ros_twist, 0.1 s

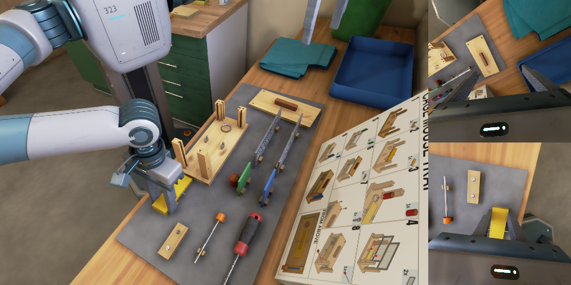R 588 -227 828, 5 -10 -99, -93 -36 -1, 43. L 557 384 1057, 0 0 -100, 0 100 0, 128. Base. Camera 904 -269 1362, -55 38 -75, 63 78 -7

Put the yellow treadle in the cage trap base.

right_twist: {linear: {x: -0.002, y: -0.001, z: 0.090}, angular: {x: 0.00, y: 0.00, z: 0.00}}
right_gripper: {position: 0.035}
left_twist: {linear: {x: 0.000, y: 0.000, z: 0.000}, angular: {x: 0.00, y: 0.00, z: 0.00}}
left_gripper: {position: 0.128}
cmd_vel: {linear: {x: 0.000, y: 0.000}, angular: {z: 0.00}}
